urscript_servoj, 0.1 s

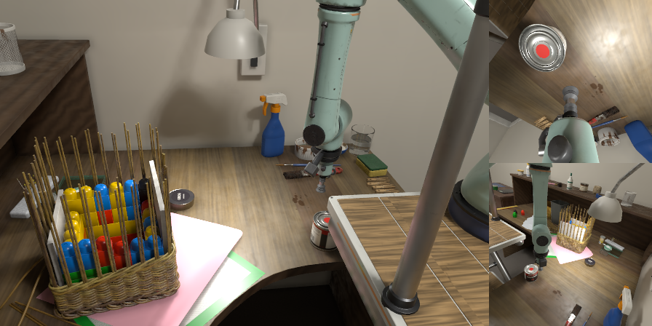R joints -52 44 0 135 0 1 77, 539 183 113, 0 0 -100, 42 91 0, 40. Camera -254 493 666, 86 -12 -50, -12 -99 3
servoj([-0.9085, 0.7751, -0.0046, 2.3518, -0.0083, 0.0176, 1.3458])
rq_move(0)

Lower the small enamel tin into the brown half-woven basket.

servoj([-0.9495, 0.7838, -0.0059, 2.3783, 0.0826, -0.0242, 1.4171])
